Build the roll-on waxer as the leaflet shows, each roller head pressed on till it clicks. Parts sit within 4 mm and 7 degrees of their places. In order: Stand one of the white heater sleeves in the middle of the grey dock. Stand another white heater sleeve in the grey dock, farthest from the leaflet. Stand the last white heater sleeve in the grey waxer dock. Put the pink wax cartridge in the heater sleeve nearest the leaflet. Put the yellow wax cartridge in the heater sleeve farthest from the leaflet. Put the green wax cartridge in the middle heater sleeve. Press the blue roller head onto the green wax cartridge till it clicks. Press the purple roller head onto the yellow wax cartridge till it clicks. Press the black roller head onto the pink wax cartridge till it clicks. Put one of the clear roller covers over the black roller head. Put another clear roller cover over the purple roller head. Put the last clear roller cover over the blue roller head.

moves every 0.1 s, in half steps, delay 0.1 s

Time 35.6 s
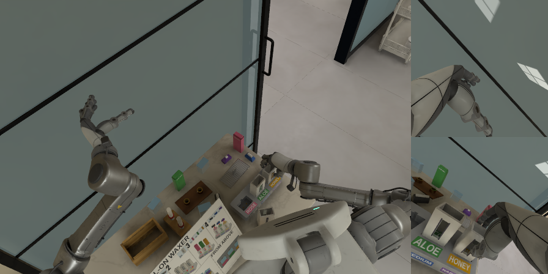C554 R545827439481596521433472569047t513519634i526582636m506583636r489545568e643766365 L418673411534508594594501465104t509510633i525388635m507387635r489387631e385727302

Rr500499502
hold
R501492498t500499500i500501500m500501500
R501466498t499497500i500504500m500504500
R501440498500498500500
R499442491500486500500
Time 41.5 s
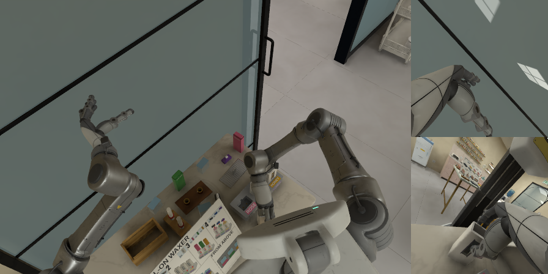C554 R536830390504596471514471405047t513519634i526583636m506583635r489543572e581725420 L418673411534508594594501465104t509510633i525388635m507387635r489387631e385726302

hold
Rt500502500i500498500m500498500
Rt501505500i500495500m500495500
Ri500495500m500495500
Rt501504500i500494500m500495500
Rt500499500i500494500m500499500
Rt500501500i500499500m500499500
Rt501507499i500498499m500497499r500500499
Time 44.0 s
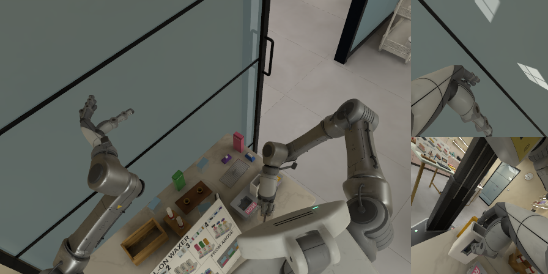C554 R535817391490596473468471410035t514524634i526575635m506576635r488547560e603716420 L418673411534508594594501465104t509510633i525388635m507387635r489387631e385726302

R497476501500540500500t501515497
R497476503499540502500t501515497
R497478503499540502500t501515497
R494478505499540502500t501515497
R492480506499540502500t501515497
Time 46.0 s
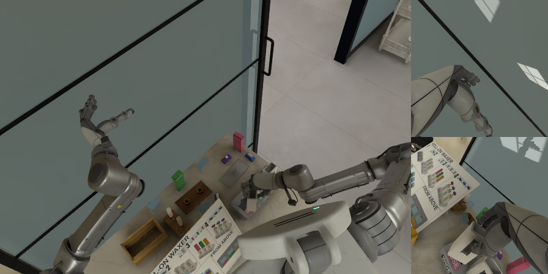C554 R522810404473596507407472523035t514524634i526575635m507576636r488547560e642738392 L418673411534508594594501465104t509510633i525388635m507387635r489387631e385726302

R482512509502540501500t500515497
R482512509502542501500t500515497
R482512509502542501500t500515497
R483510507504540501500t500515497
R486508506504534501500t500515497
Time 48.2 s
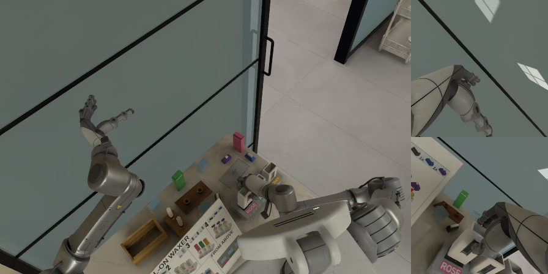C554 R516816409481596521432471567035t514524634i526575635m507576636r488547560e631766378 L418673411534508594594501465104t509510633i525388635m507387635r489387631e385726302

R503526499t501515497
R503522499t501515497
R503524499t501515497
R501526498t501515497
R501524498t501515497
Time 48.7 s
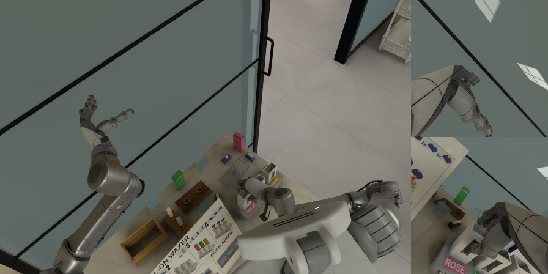C554 R516822409481596521433472569035t514524634i526575635m507576636r488547560e630769375 L418673411534508594594501465104t509510633i525388635m507387635r489387631e385726302

R503520499t501515497
R503512499t501515497
Rt501515497
Rt501515497
Rt501515497
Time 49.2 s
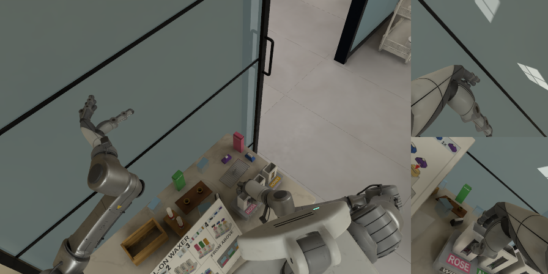C554 R516827409481596522433471568035t514524634i526575635m507576636r488547560e629771373 L418673411534508594594501465104t509510633i525388635m507387635r489387631e385726302

Rt501511498i499494499m500495499
Rt500504500i500498500m500498500
Rt500499500i500501500m500501500
hold
Rt500499500i500501500m500501500
Rm500501500
Rt500497500i500503500m500503500
Rt499496500i499505500m500505500
Rt500497500
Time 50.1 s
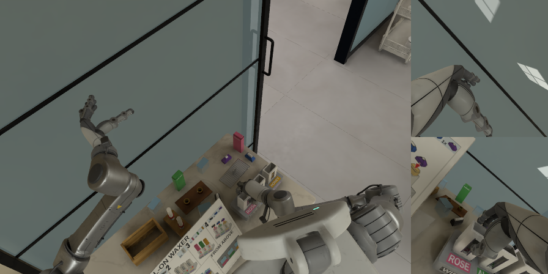C554 R516827409481596521433472569042t514521634i527579636m507580636r488547560e629771373 L418673411534508594594501465104t509510633i525388635m507387635r489387631e385727302

Rt500499500m500502500r500499502
Rt500501500r500499505
Rm500499500r500499505
Rr501499506
Ri500499500r501499505
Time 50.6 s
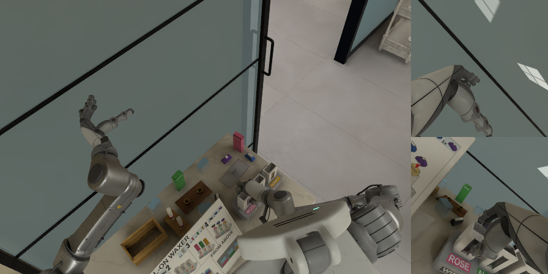C554 R516827409481596521433472569046t513520634i526582636m507582636r488546565e629771373 L418673411534508594594501465104t509510633i525388635m507387635r489387631e385726302

Rr500498505
R501494498t500502500i500498500m500498500
R501468498t500504499i500498499m500497499
R502440501500502500500t500501500i500499500m500498500r500500501e502478528
R501426509500514500500e495482528
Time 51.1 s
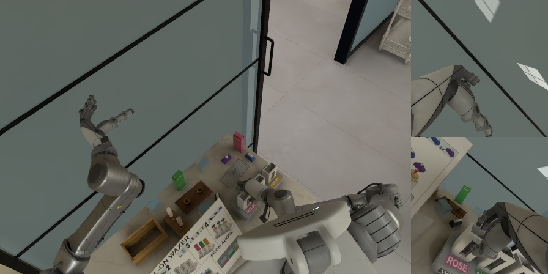C554 R516823409481596522433471569041t514522634i526580635m507580635r489544571e630770374 L418673411534508594594501465104t509510633i525388635m507387635r489387631e385727302

R500430521497526501500e481496521
R499446537497534503500e471510514
R500460554497536503500t500501500
R501476565497538503500
R499484569499538504500
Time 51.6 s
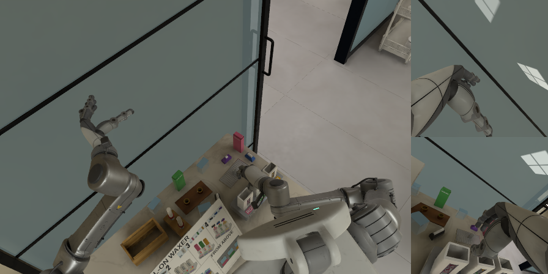C554 R516809418485596523453472584042t514522634i526580636m507579636r489544571e625769379 L418673411534508594594501465104t509510633i525388635m507387635r489387631e385727302

R501492570499540504500e450518512
R501494570499540504500e447514515
R501498571499540504500
R501500571501538504500
R501502570501538504500
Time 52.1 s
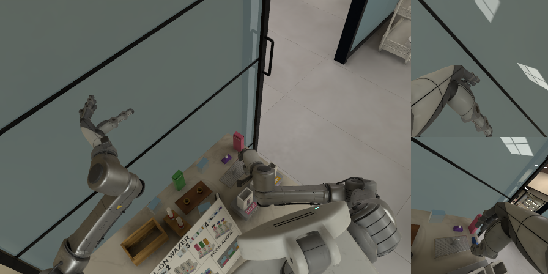C554 R516807437490596525486473595041t514522634i526580636m507579636r489544571e613774381 L418673411534508594594501465104t509510633i525388635m507387635r489387631e385726302

R501502570501538504500e438508516
R501502571501540504500e435502520
R501502571501540504500e431500518
R501502570503538505500e431498518
R501502570503538505500e428494522
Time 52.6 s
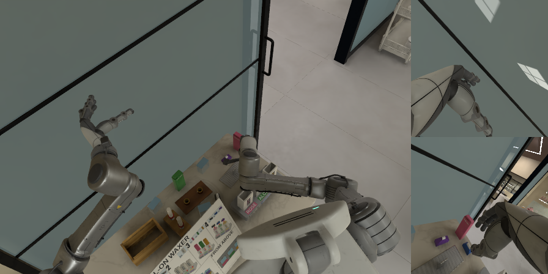C554 R516808456495596528521474594041t514522634i526580636m507579636r489544571e598776385 L418673411534508594594501465104t509510633i525388635m507387635r489387631e385726302

R503502572503540503500
R501502571503538503500
R501502570503538505500
R500500567503536505500
R501500557503532503500
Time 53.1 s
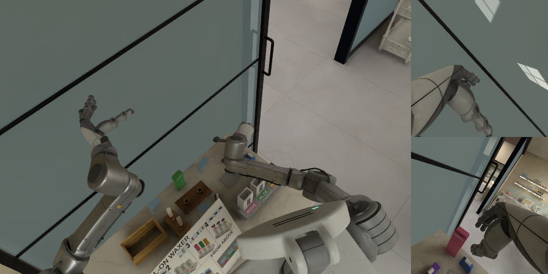C554 R516809475501596529553474581041t514522634i526580636m507579636r489544571e579773390 L417673411534508594594501465104t509510633i525388635m507387635r489387631e385726302

R501500542503524503500
R503500524501514503500
R505498512502508501500
hold
hold
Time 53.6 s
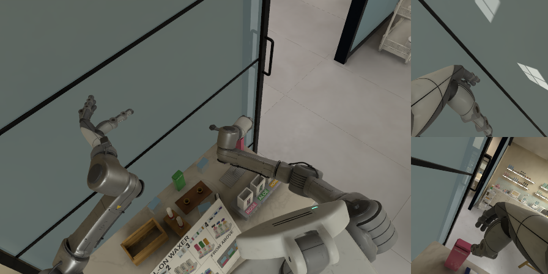C554 R517810483505595530565474571041t514522634i526580636m507579636r489544571e567768394 L417673411534508594594501465104t509510633i525388635m507387635r489387631e385726302

hold
hold
R494518506i500499500m500499500
R487538515t500505499i500497499m500497499r500500499
R485552514t500501500i500498500m500498500r501500500
R491554510t500502500m500498500e460488500
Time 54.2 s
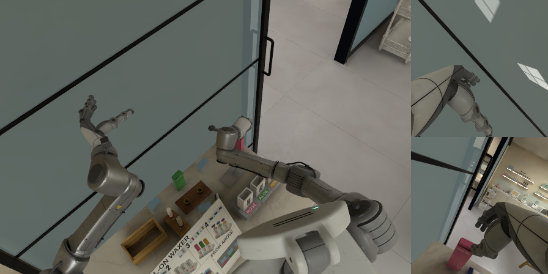C554 R515814485505595530565474571039t514523634i526579635m507578635r489544571e564767393 L418673411534508594594501465104t509510633i525388635m507387635r489387631e385726302

R497546503t500506499i500496500m500496499r500500499e469492499
R503534499t500501500i500499500m500499500r499500500e478496497
R503518497m500501500
Ri500501500r500500501
hold
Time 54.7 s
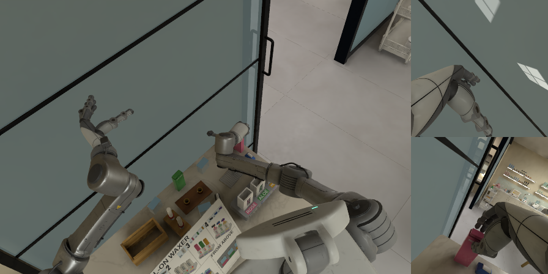C554 R513825486505595531565474571034t515526634i526576635m507576635r489544571e558766393 L417673411534508594594501465104t509510633i525388635m507387635r489387631e385726302

hold
hold
hold
R504498499
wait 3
Rt500503500i500497500m500497500
Rt501505500i500495500m500495500
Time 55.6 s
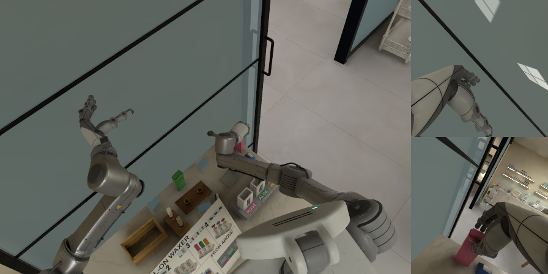C554 R513825487505595531565474571035t514525634i526577635m507577635r489544571e558766393 L417673411534508594594501465104t509510633i525388635m507387635r489387631e385726302

Ri500495500m500495500
Rt501504500i500495500m500495500
Rt501503500i500495500m500495500
Rt500499500i500495500m500495500
Rt500502500i500499500m500499500
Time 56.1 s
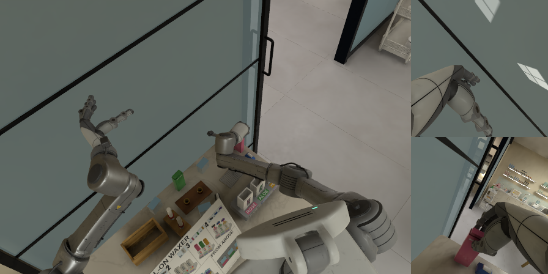C554 R513825487505595531565474571024t515529634i526569636m507569636r489544571e558766393 L417673411534508594594501465104t509510633i525388635m507387635r489387631e385726302

Rt501509498i499498499m500498499r500500498
Rt502515496i499496498m500497498r500500497
Rt501515496i499494498m500494497r500500497
Rt501514496i499492498m500493497r500500497
Rt501514497r500500497
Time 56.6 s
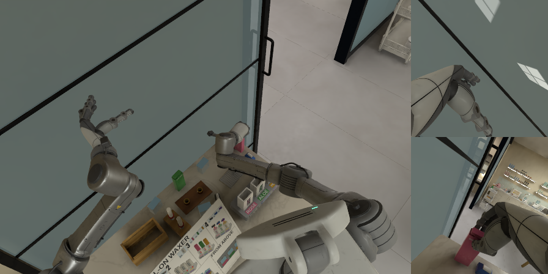C554 R513825487505595530565474571021t515531634i526569635m507569635r489544568e558766393 L417673411534508594594501465104t509510633i525388635m507387635r489387631e385726302

Rt501514497r500500497
Rt501514496r500501497
R505498497t501514496r500501497
Rt501514496r500501497
Rt501514496r500501497
